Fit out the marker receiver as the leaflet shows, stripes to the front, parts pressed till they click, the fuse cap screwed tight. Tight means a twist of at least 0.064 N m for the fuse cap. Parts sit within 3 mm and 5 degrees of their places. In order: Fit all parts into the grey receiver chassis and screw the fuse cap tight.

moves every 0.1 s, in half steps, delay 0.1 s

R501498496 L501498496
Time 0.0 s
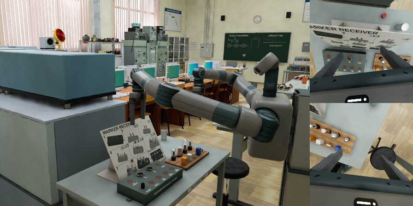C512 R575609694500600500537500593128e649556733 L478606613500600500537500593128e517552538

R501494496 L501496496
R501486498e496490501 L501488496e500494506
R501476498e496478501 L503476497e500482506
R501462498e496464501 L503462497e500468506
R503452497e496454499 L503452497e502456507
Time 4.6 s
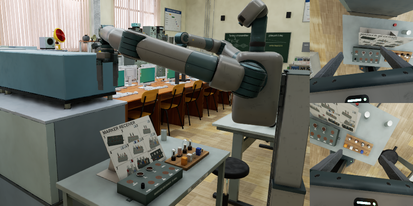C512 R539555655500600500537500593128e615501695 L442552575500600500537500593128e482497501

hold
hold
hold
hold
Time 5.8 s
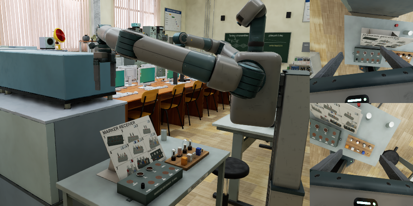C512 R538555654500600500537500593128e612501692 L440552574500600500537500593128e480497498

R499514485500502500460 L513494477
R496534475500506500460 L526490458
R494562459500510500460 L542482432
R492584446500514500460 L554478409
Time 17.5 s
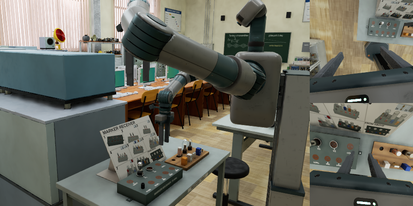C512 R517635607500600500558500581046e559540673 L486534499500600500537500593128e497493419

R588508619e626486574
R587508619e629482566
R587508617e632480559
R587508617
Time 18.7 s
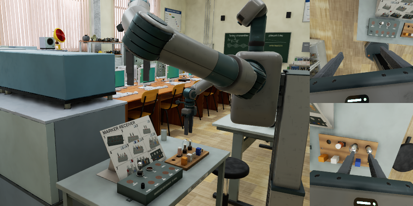C512 R558640664500600499558500581046e627534696 L486534499500600500537500593128e497493419

R521540529
R508530507
hold
hold
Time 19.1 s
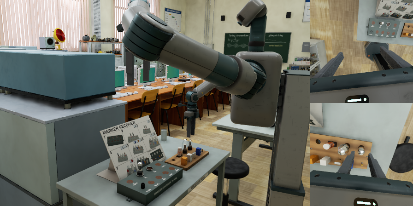C512 R563647672500600500558500581046e631535696 L486534500500600500537500593128e497493419

hold
hold
hold
hold
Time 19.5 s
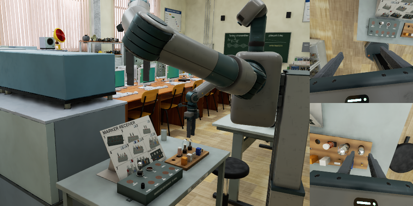C512 R563647672500600500558500581046e631535696 L486534499500600500537500593128e497493419

hold
R499498497
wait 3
R501512498
R503530499
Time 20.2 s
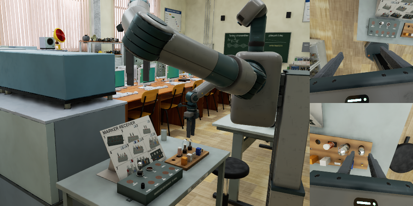C512 R563647671500600500558500581046e631535696 L486534499500600500537500593128e497493419

R503554499
R503572499
R501580498
R503578499
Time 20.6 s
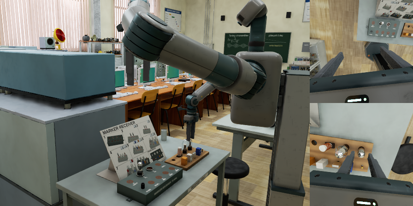C512 R563655671500600500558500581046e627538696 L486534499500600500537500593128e497493419

R503562499e467526497
R503544499e474520497
R501524498e479508499
hold
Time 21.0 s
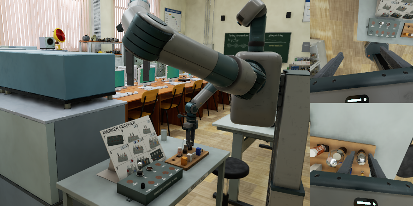C512 R563666671500600500558500581046e622543695 L486534499500600500537500593128e497493419

hold
hold
hold
R501498498500500500471
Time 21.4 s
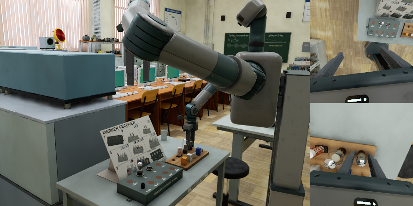C512 R563668671500600500558500581046e621543695 L486534499500600500537500593128e497493419

hold
hold
hold
R503486499
R503466499
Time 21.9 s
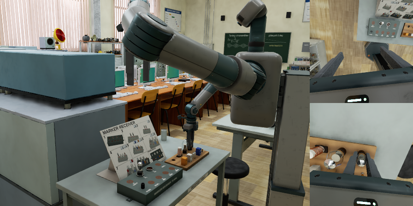C512 R563668671500600500558500581029e621543695 L486534499500600500537500593128e497493419

R501436498
R501406498
R501382498
R501366496
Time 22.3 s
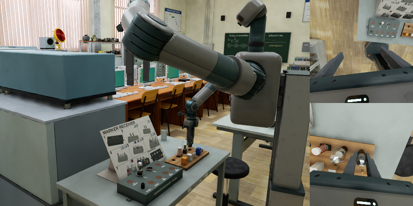C512 R562660671500600500558500581029e625540696 L486534499500600500537500593128e497493419

R489372479
R467394450e486472503
R445428418e432480505
R429464397
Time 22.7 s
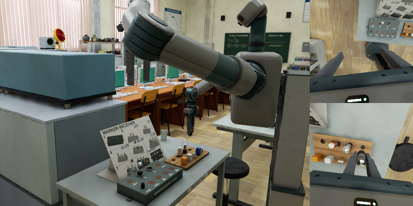C512 R561639669499600500558500581029e632533696 L486534499500600500537500593128e497493419

R422492386
R417508383
R420514381
R420516379e352526467
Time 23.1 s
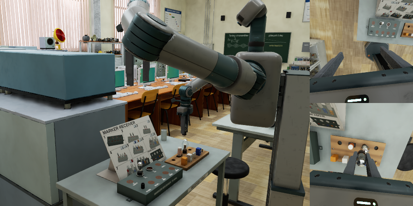C512 R548635651501600500558499581029e612534695 L486534499500600500537500593128e497493420

R420516379e353522459
R420518381e355524449
R417518383e360528440
R418518381e365532432
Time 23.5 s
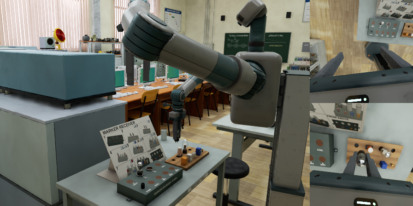C512 R535639631501600500558499581029e587538689 L486534499500600500537500593128e497493419

R420516381e374532426
R422516382e380530420
R421516384e387528414
R419516383
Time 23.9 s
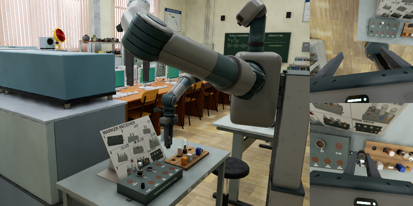C512 R521642612501600500558499581029e565543677 L486534499500600500537500593128e497493419

R420518381
R419518383
R422516386
R429516396
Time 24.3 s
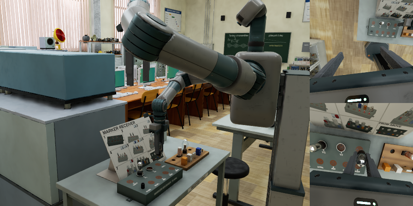C512 R509645594501600500558499581029e547548660 L486534499500600500537500593128e497493419

R445520418
R465528449
R485528477
hold
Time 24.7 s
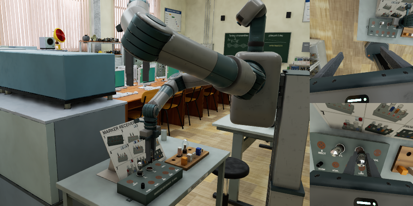C512 R496649577501600500558499581029e537552645 L486534499500600500537500593128e497493419

R500506500
hold
hold
R503498499
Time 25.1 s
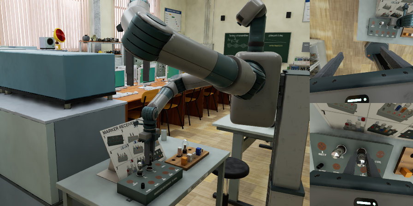C512 R496651576500600500558500581029e537554644 L486534499500600500537500593128e497493419

hold
hold
R506498502
R507498505
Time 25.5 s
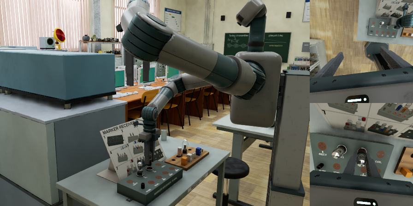C512 R496651576500600500558500581029e537554644 L486534499500600500537500593128e497493419

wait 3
R502498501
hold
R502500501
R502510501
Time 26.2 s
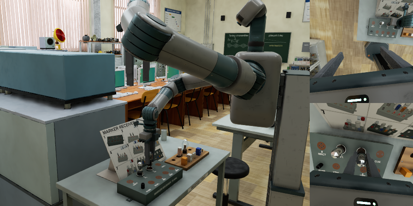C512 R496651576500600500558500581029e537554645 L486534499500600500537500593128e497493419

R502522501
R502528501499502502500
R502530501
R504528501
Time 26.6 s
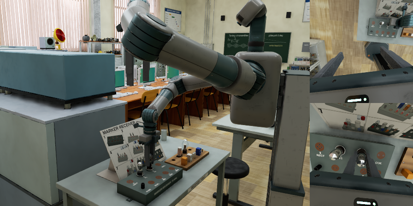C512 R496655576500600500559500581029e537556644 L486534499500600500537500593128e497493419

R504528501
R504530501
R502532501
R503530503
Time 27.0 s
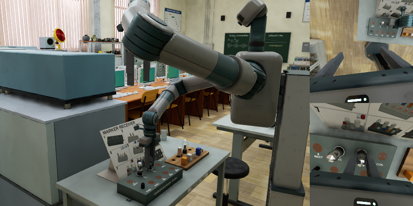C512 R496658576500600500559500581029e538558643 L486534499500600500537500593128e497493419

R501522503
R503508503
R503498503
R504494501
hold
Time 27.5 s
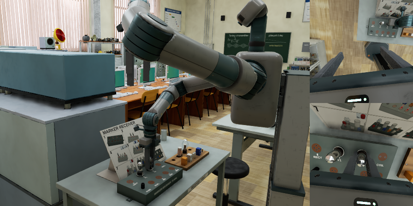C512 R496659576500600500559500581029e538559643 L486534499500600500537500593128e497493419

hold
R502494501
hold
hold
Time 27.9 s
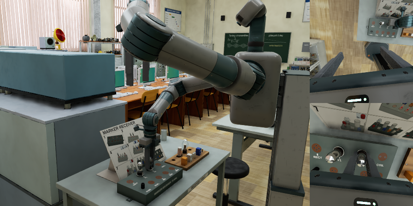C512 R496659576500600500559500581029e538559643 L486534499500600500537500593128e497493419

R502496501500500500538
hold
R504500501
R504500501
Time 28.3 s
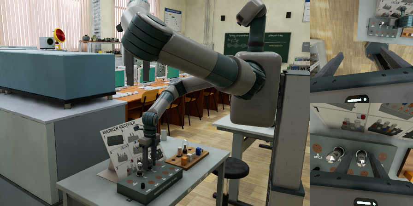C512 R496658576500600500559500581058e538559643 L486534499500600500537500593128e497493419

R504482501
R502456501
R502420501
R504392506e492430521
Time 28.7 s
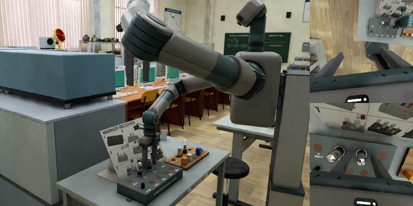C512 R496656576500600500559500581067e538557644 L486534499500600500537500593128e497493419

R508374520
R515374542501502498500
R526394573501506498500
R533418602501508498500
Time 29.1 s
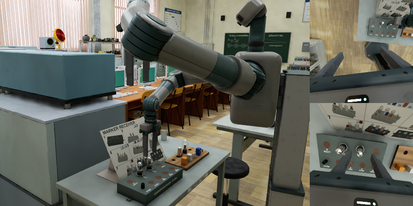C512 R496640578499600500559501581067e538545649 L486534499500600500537500593128e497493419

R540446623500510500500
R544468635500510500500
R546484638500512500500
R546492638501512498500e597480584
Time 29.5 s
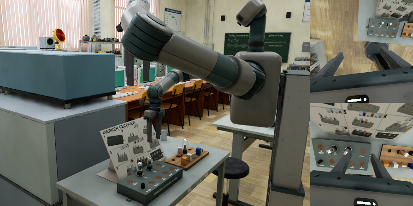C512 R502626597499600500563500578067e550537665 L486534499500600500537500593128e497493419

R546494638501512498500
R545494640501512498500
R547496640500510500500
R547496640500510500500
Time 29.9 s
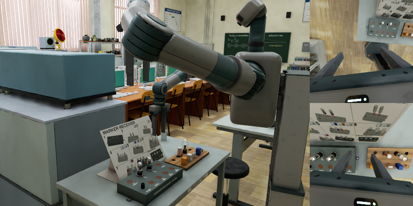C512 R508625618500600500568500574067e567534679 L486534499500600500537500593128e497493419

R545496640500510500500
R540496640501512498500e592490540
R533496642501512498500e584488533
R527498642502512501500e576492526
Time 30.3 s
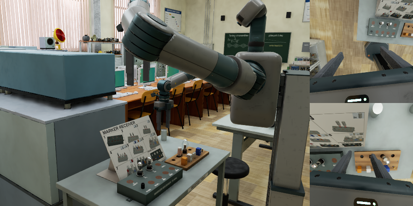C512 R516625644500600499572501569067e585533688 L486534499500600500537500593128e497493419

R516500644502510501500e557494519
R501502643502510501500
R474506635
R448508626502506501500
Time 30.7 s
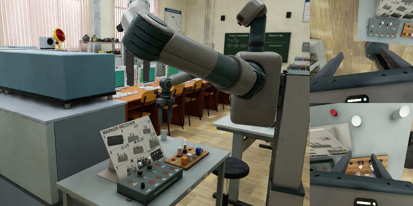C512 R519625668500600499577501564067e596531692 L486534499500600500537500593128e497493419

R419516607
R400528583
R394550546
R405574510
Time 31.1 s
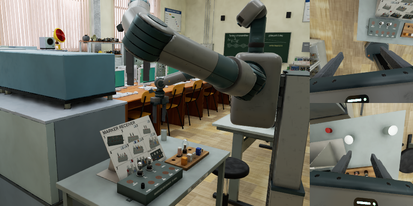C512 R507628687500600499578501562067e589534690 L486534499500600500537500593128e497494420

R430590475
R456592452
R477578447
R489556455e468530476
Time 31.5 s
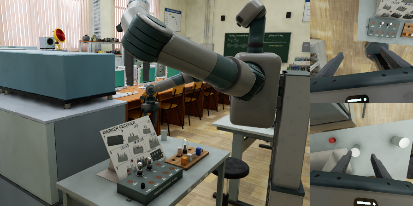C512 R494641687500600499578500562067e574543682 L486534499500600500537500593128e497493420

R495532473e476516483
hold
R500504494500500500500
hold
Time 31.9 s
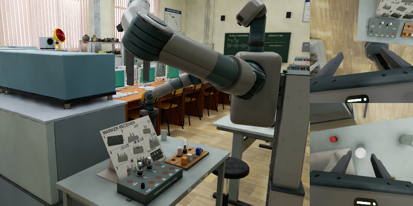C512 R492649681500600500578500562067e571546679 L486534499500600500537500593128e497493419

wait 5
R501498498
hold
hold
R503514499
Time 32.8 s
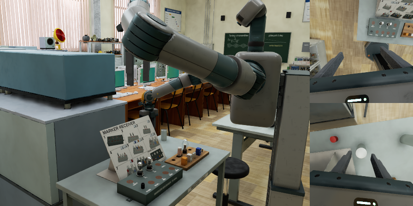C512 R492649681500600500578500562067e570546679 L486534499500600500537500593128e497493419

R503534499
R503556499
R503568499
R503564499
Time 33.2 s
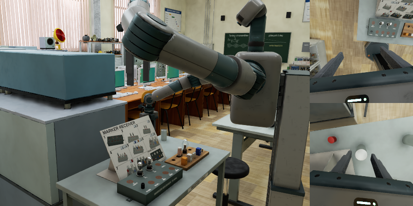C512 R492655681500600500578500562067e569549678 L486534499500600500537500593128e497493419

R503550499
R503528499
hold
hold
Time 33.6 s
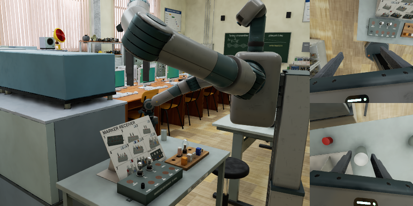C512 R492663681500600500578500562067e567555675 L486534499500600500537500593128e497493419

hold
hold
R503498499500500500465
hold
hold
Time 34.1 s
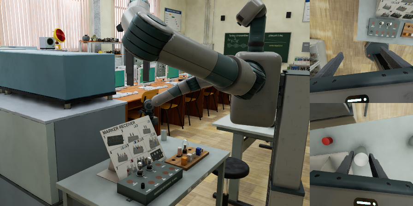C512 R492664681500600500578500562043e567555675 L486534499500600500537500593128e497493419

hold
R502486501
R502466501
R502436505
R505404508
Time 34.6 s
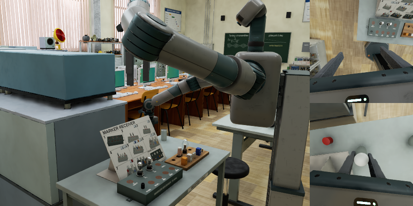C512 R492663681500600500578500562043e568554675 L486534499500600500537500593128e497493419

R507380515
R509364522
R523364519
R544372508e555426537
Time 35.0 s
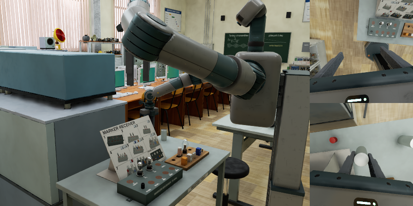C512 R492647683500600500578500562043e572544681 L486534499500600500537500593128e497493419

R574396489
R603432467
R617464442
R615484418
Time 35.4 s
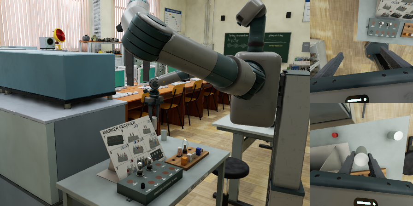C512 R500627684499600500578500562043e584533688 L486534499500600500537500593128e497493419

R587490395
R554494375e508492503
R521496361
R496496354
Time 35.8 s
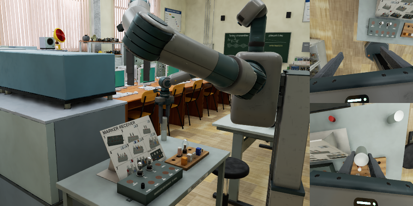C512 R518624668499600501578500562043e596531692 L486534499500600500537500593128e497493419

R477496353
R465494355
R460494360
R455494360e388506444
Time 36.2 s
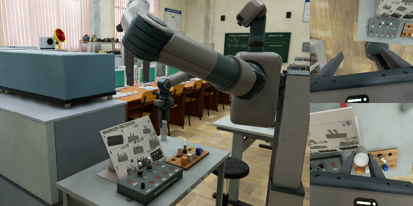C512 R516623647500600500578500562043e584531688 L486534499500600500537500593128e497493419

R453496361499498502500e388506438
R450496363e386504429
R450496363
R450494363
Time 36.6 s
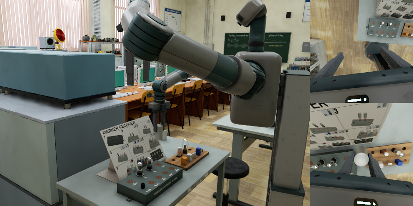C512 R507623621500600500578500563043e566532678 L486534499500600500537500593128e497493419

R450494363
R452494363
R452494363
R451494365
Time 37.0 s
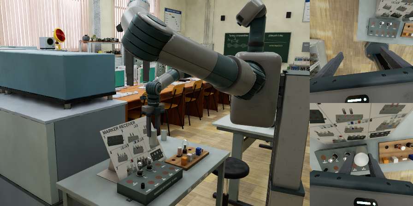C512 R500622601500600501578499563043e548534664 L486534499500600500537500593128e497493419

R451496365500498500500e417506389
R451496365e422506382
R454508375e432514384
R461528392e451530401
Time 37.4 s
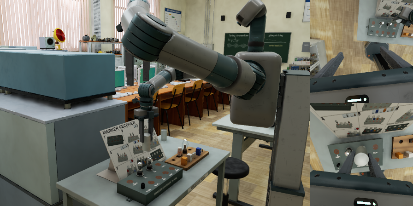C512 R491622578501600501578499563043e534535645 L486534499500600500537500593128e497493419

R473552422e468540424
R486570457
R497582484
R503586499
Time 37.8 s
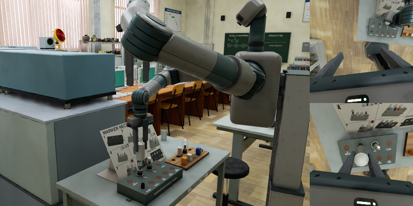C512 R485629560501600501577499563043e527540630 L486534499500600500537500593128e497493420

R504580501
R502566501499500502500
R502546501
R502524501
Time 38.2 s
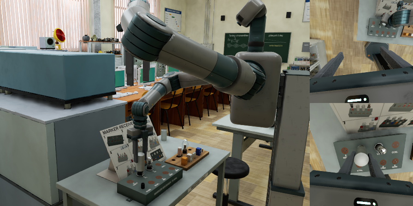C512 R484643560501600500577499563043e527549628 L486534499500600500537500593128e497493419

hold
hold
hold
hold
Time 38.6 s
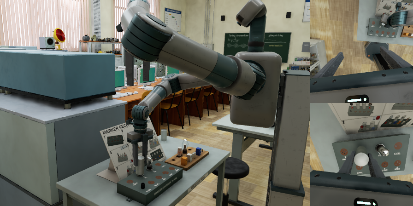C512 R484646560500600500577500563043e528551628 L486534499500600500537500593128e497493419

R504498501
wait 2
R504500501
R504502501
R502506501
R502508501
R502510501
